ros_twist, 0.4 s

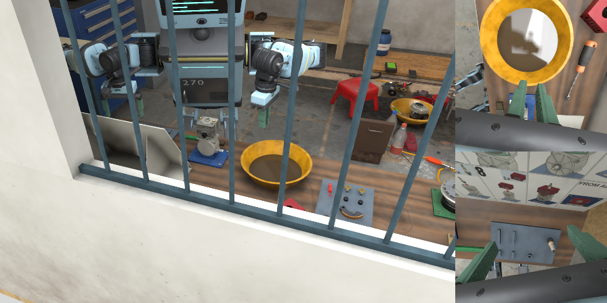R 458 -270 167, -1 -1 -100, 0 -100 1, 110. L 597 220 212, 1 0 -100, 87 -50 1, 16. Base. Camera 1603 109 846, -80 -1 -60, 0 100 -1

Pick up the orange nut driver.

right_twist: {linear: {x: 0.000, y: 0.000, z: 0.000}, angular: {x: 0.00, y: 0.00, z: 0.00}}
right_gripper: {position: 0.110}
left_twist: {linear: {x: 0.000, y: 0.000, z: 0.000}, angular: {x: 0.00, y: 0.00, z: 0.00}}
left_gripper: {position: 0.016}
cmd_vel: {linear: {x: 0.089, y: 0.168}, angular: {z: -0.002}}
